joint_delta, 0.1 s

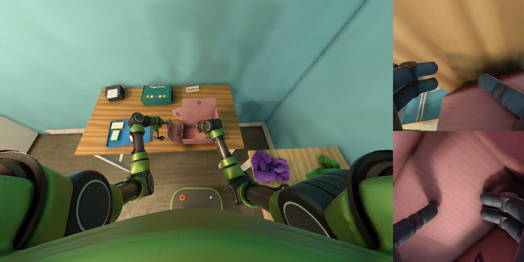R joints -18 5 91 17 -60 146, 537 -53 7, 5 -5 -100, -69 -72 0, 53, tips 0 -35 133, 12 34 134, -12 35 134. L joints 15 8 88 48 -82 139, 522 209 42, -17 -39 -90, 83 -55 9, 50, tips 0 34 130, 12 -33 131, -12 -33 132. Torso joints 640. Base. Head 0 61. Camera 95 1 848, 49 0 -87, 0 -100 0

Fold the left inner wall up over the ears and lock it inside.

R497505477490503502512t500490504i500500500m500502502 L498452546551570472499t500500500i500500500m500500500 T499 E499500
